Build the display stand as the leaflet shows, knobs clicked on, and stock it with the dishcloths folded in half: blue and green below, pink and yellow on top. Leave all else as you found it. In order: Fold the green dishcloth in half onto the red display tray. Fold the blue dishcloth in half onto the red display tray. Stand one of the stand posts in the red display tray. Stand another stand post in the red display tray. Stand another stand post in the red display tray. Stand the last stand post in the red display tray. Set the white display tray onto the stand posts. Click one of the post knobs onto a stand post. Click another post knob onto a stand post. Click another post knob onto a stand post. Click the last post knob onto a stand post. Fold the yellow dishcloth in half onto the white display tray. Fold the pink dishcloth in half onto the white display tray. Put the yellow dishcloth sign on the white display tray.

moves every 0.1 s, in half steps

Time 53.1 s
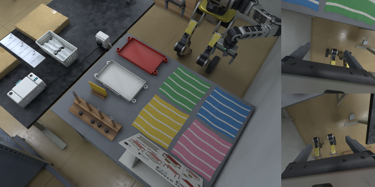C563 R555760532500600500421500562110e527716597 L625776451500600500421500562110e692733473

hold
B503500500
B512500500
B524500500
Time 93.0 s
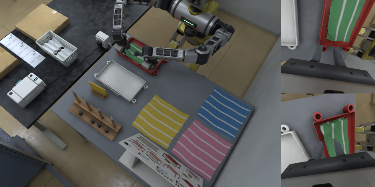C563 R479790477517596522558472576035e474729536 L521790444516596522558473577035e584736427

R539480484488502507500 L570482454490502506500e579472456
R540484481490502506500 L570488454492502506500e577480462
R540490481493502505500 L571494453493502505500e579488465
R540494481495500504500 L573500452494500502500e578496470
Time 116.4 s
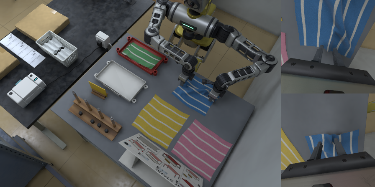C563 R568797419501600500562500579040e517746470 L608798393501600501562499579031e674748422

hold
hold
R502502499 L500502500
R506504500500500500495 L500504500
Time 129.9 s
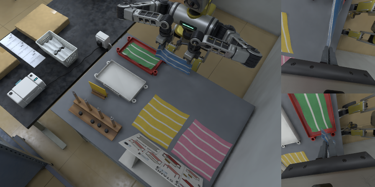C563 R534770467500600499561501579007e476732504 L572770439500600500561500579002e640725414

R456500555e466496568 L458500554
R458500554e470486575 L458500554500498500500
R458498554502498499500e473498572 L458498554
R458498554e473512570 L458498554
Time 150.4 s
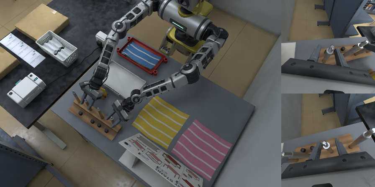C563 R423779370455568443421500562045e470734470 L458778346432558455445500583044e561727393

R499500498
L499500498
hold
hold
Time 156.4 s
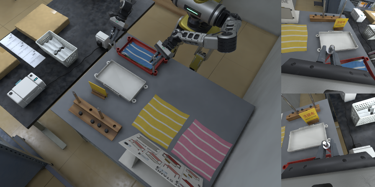C563 R456766481455568442421500562015e478727585 L517765435432557454444500583015e603700419

B484500500
hold
hold
hold
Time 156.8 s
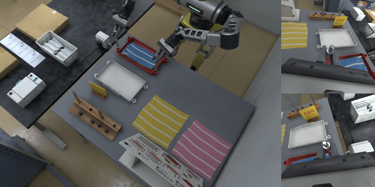C563 R458766484455568442421500562015e481727588 L519765438432557454444500583015e605700422

hold
hold
hold
R500502500 L500502500
R501504502 L501504502
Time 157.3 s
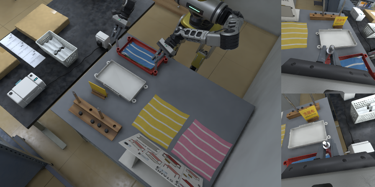C563 R458766484455568442421500562015e481727588 L519765438432557454444500583015e605700422

R501510502 L501510502
R499514503 L501514502
R499518503 L501518502
R499520503 L501518502
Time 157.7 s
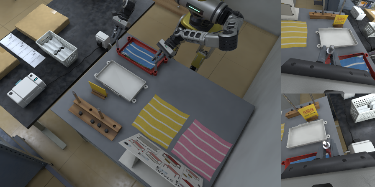C563 R458769484455568442421500562015e481728588 L519768439432557454444500583015e604702422

R499518503 L501518502500502500500
R499514503 L501516502
R501510502 L501512502
R501506502 L501506502
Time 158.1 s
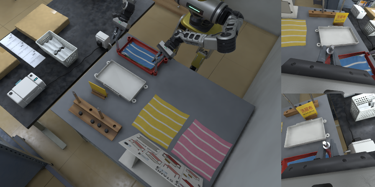C563 R458773485455568442421500562015e481729588 L520772439432557455444500583015e603704421

hold
hold
R500500500
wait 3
L500500500
R500502500 L500502500
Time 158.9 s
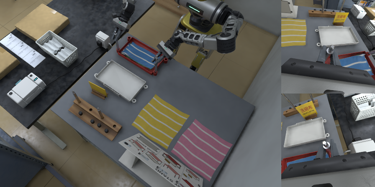C563 R458773485455568442421500562015e481729588 L520772439432557455444500583015e603705421

R500504500 L500504500
R500504500 L500506500
R500504500
R500504500 L500504500
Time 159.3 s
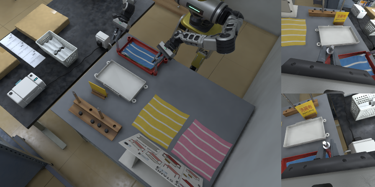C563 R458774485455568442421500562015e481729588 L520773439432557454444500583015e603705421

R500506500 L500504500
L500506500
R500504500 L500506500
R500506500 L500506500e495496504
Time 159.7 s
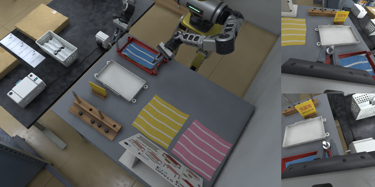C563 R458775485455568442421500562015e481729588 L520774439432557454444500583015e602706421

R500508500 L500508500e494500502
R500508500 L501508502e496506500
R500508500 L500508500e497506499
R500508500 L500508500
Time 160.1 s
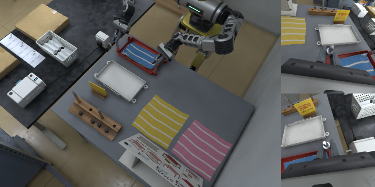C563 R458777485455568442421500562015e481730588 L520776439432557454444500583015e601707421

R500510500 L500508500
R500510500 L500510500
R500508500 L500510500
R500508500 L503508501
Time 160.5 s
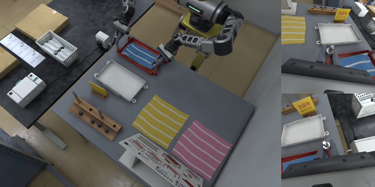C563 R458779485455568442421500562015e481730588 L520778439432557454444500583015e601708421

R500508500 L503508501
R500506500 L500506500
R500508500 L500506500
R500510500 L500508500
R498512501 L500510500
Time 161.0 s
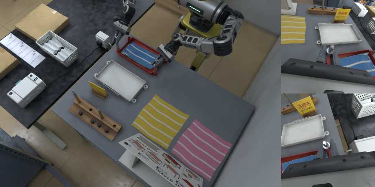C563 R458779485455568442421500561015e481730588 L520779439432557454444500583015e600709421

R497502499 L499500498
hold
hold
L500500500
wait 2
L500502500
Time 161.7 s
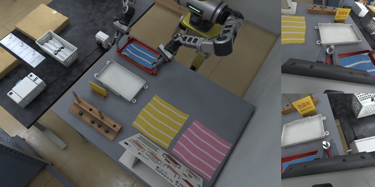C563 R458779485455568442421500561015e481730588 L520779439432557455444500583015e601709421

R500508500 L500508500
R500514500 L500512500
R497518499 L500516500
R497520499 L499518498
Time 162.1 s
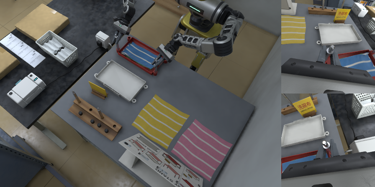C563 R458779485455567442421500561015e481730587 L520779439431557454445500583015e600710421

R498522501 L499520498
R498524501
hold
hold
R496526502
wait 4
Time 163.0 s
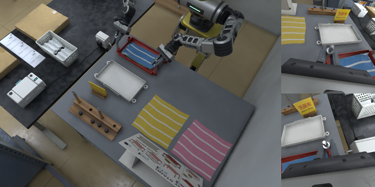C563 R458779484454567441421500561015e481730588 L520779439431556454445500583015e600710420

R497504497500500500500 L497502497500500500500
hold
hold
R497504499 L497502499500500500500
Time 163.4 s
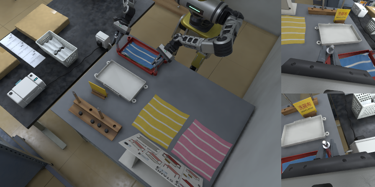C563 R458779484455567441421500561015e481731588 L520779439431557454445500583015e601710420

hold
R500500500 L500500500
hold
hold
hold
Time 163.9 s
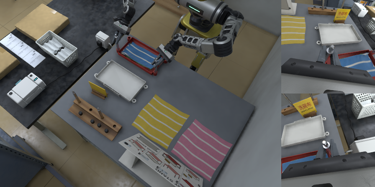C563 R458779484454567441421500561015e481730588 L520779439431557454445500583015e601710420

R499502498500500500529 L500500500500500500529
hold
hold
hold
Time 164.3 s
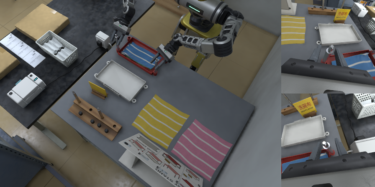C563 R458780484455567441421500561044e481730588 L520779439431557454445500583044e601710420

L500502500
hold
hold
hold
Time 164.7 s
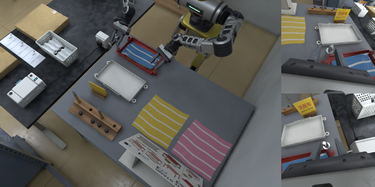C563 R458780484455567441421500561044e481730588 L520779439431557454445500583044e601710420

hold
R502508504502500499500 L503508503
R504514509504502498500 L507512506502500499500
R507504512 L512504508
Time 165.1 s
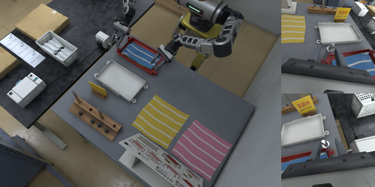C563 R458781485455568442421500562044e481731588 L520780439432557455445500583044e601711420

R511490515502500499500 L517490510
R514478518501500497500 L521480515500498500500
R515474522 L524478516
R515474520 L524476516501500497500e510476504
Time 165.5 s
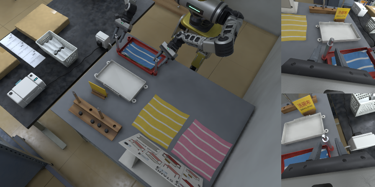C563 R461777489455569443422500562044e483730592 L525777442432557454444500583044e602709420

R515470515502500499500 L521472513e513472505
R511462511 L515462509e516470506
R506456504 L507450506e520466507
R502452495 L498442501e525462507
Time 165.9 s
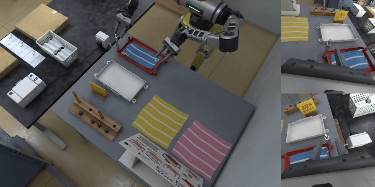C563 R464769492455569444422500562044e485730595 L528768445432558455444500583044e606702421

R498450484 L490438491e526464506
R490454470 L479444481e522472506
R483464459 L468458470e515482505
R478478446 L457472459e505494502
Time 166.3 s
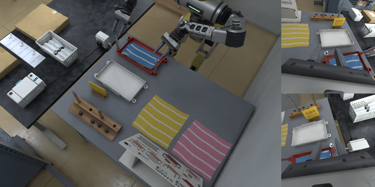C563 R462759486456570444421500562044e481727588 L524756441433558455444500583044e611695422

R475488435 L450484452e496504500
R472496427 L446494447e488512498
R469500424 L442500444e482516499
R469502424 L440500443e478518498
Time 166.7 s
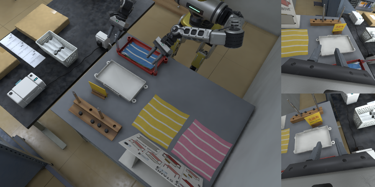C563 R455757470456570444422500562044e476723573 L512754429433558455444500583044e609697422

R469502424 L440500443e474520500
R469504424 L442502444e471518503
R470506423 L442506444e468518507
R471510425 L445512445e466526506
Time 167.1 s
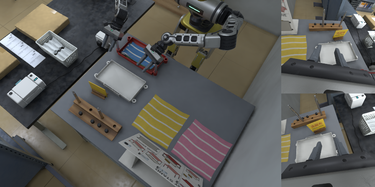C563 R448758453456570444422500562044e474722556 L498754416433558455444500583044e602701423

R474514426 L446522449e464532506
R476522427 L450532452e460538508
R478528431 L454542456e460542508
R481530439 L460546460e463544509
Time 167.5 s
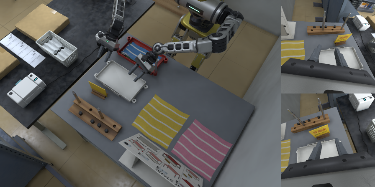C563 R443763436456570444422500562044e476723539 L487761405433558455444500583044e593709425

R485526448 L465542469e470540510
R489520463 L476532479
R493512479 L486518488
R498506490 L493508494
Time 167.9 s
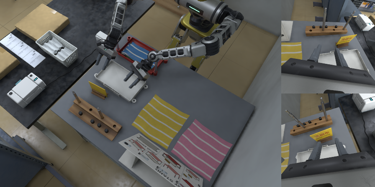C563 R441767428456570444422500562044e479726530 L481768400433558455444500583044e588716427

hold
hold
hold
B504500500
